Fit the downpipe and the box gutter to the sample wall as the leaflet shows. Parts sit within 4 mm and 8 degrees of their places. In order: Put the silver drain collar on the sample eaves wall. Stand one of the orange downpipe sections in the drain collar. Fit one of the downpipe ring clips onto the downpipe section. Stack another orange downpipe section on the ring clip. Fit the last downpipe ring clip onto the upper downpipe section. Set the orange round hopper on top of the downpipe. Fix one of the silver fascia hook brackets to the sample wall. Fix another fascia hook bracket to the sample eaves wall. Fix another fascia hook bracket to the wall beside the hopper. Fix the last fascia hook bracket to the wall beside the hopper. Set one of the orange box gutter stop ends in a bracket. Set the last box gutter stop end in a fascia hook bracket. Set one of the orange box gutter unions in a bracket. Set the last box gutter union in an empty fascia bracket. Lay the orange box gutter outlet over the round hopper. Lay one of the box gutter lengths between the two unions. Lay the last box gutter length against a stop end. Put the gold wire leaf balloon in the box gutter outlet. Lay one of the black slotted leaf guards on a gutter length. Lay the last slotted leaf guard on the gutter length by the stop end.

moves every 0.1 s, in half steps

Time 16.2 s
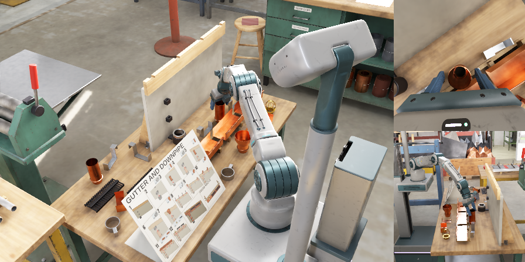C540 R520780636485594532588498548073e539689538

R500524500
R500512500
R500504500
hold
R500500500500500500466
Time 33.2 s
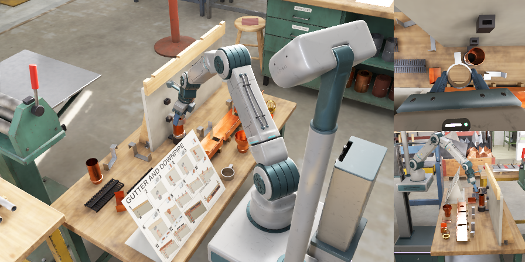C540 R475758586473595516549499587057e525651515

R495506579502510499500
R481508554
R478506532
R486504514
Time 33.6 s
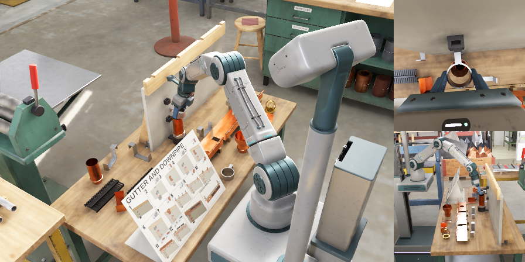C540 R473760598475595518552498585057e522660520

R495500504
hold
hold
hold
hold
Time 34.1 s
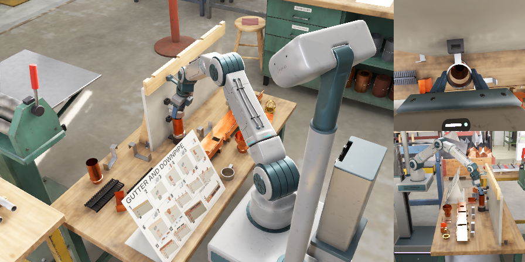C540 R472760599474595518552498585057e522661520

R498502501
R495506504
R493510505
R494510502
